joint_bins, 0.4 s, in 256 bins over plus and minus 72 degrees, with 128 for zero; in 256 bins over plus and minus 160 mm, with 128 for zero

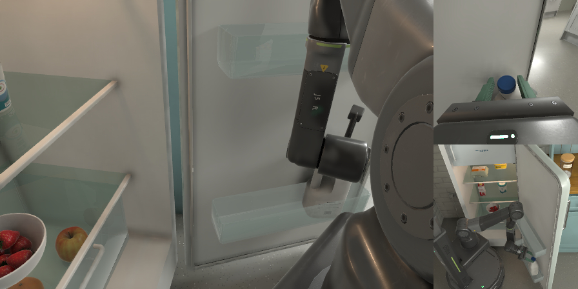R joints 48 78 104 20 -67 0, 308 -470 68, 33 -84 -43, -93 -37 0, 51. Torso joints 220. Camera 92 201 469, 58 -61 -54, -71 -70 3

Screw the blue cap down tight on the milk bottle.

139 129 133 98 121 128 118 128
